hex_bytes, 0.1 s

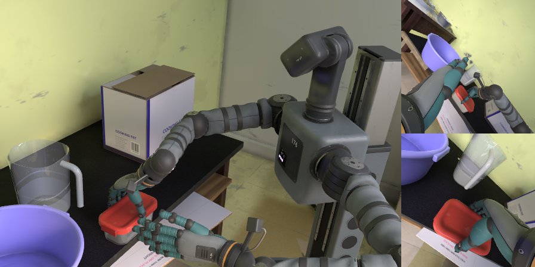R -155 750 942, 0 100 1, -86 -1 51, 95, tips 15 -10 123, 21 101 126, 3 99 125, -13 100 122, -28 97 106. L -1 592 751, -30 0 95, 95 0 30, 29, tips 55 -104 74, 26 -143 97, 5 -154 102, -18 -145 97, -40 -123 85. Camera 812, 3 46 88, 100 -6 0

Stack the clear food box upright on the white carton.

8048008248008008002928008008008008008008008008008008008008008008007FF803806800800800B25800800800800800800800800800800800800800800800
